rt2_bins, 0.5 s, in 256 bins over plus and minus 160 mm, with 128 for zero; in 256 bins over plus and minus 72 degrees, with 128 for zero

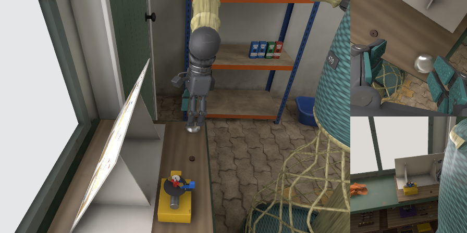R 544 4 115, 10 10 -99, 36 -93 -6, 80. Camera 482 617 580, 15 -78 -61, -98 -19 0

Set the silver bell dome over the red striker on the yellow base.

0 127 88 91 120 137 107 74
